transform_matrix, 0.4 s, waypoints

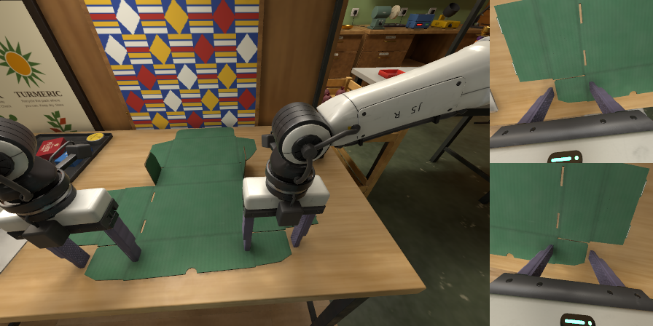R 345 -118 795, 0 5 -100, -12 -99 -5, 91. L 384 204 794, -1 -4 -100, -12 -99 4, 90. Base. Camera 153 -19 1183, 75 -17 -64, -22 -98 0
right matrix: 0.993 -0.118 -0.002 0.345 -0.117 -0.992 0.051 -0.118 -0.008 -0.050 -0.999 0.795; gripper: 0.091
left matrix: 0.993 -0.119 -0.008 0.384 -0.119 -0.992 -0.043 0.204 -0.003 0.044 -0.999 0.794; gripper: 0.090
base: 0.000 0.000 0.000

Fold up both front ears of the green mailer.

right matrix: 0.993 -0.120 0.004 0.347 -0.120 -0.992 0.047 -0.106 -0.002 -0.047 -0.999 0.794; gripper: 0.078
left matrix: 0.993 -0.118 -0.007 0.383 -0.119 -0.992 -0.047 0.192 -0.001 0.047 -0.999 0.794; gripper: 0.078
